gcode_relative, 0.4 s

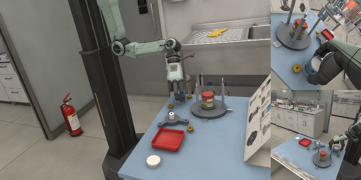R 515 -48 45, 0 0 -100, 45 -89 0, 65, tips 20 14 149, 31 98 150, 8 98 150, -13 50 70. Base. Camera 1067 -914 562, -65 65 -40, 75 64 -19

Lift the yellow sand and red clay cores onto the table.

G91 G1 X23.2 Y-3.9 Z54.8 A0.0 B-0.3 C7.7 S68.5
M100 (thumb) -0.1 1.0 0.0
M100 (ring) 0.1 -0.5 4.7
